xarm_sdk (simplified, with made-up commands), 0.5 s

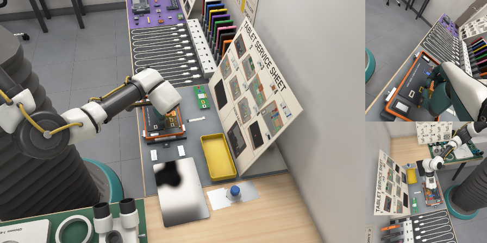R 366 -368 800, 0 0 -100, 63 78 0, 2, tips 18 34 107, 19 56 107, 7 45 62, -10 43 56, -22 42 51. Base. Camera -60 -851 1541, 48 43 -77, 65 -76 -2
arm.set_servo_cartesian([365.9, -368.3, 800.1, -180.0, 0.2, 141.2])
arm.set_gripper_position(18)
arm.move_thumb(18.2, 33.7, 106.9)
arm.move_index(18.6, 56.3, 107.4)
arm.move_middle(6.7, 45.3, 62.5)
arm.move_ring(-10.0, 42.9, 55.8)
arm.move_little(-21.7, 41.6, 51.2)
base.move(0.0, 0.0, 0.0)

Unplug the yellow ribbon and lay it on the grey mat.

arm.set_servo_cartesian([418.6, -371.4, 801.9, -180.0, 0.2, 141.2])
arm.set_gripper_position(0)
arm.move_thumb(18.7, 41.3, 102.8)
arm.move_index(19.9, 49.6, 103.2)
arm.move_middle(6.7, 44.5, 63.0)
arm.move_ring(-10.2, 43.3, 55.6)
arm.move_little(-21.2, 41.6, 51.2)
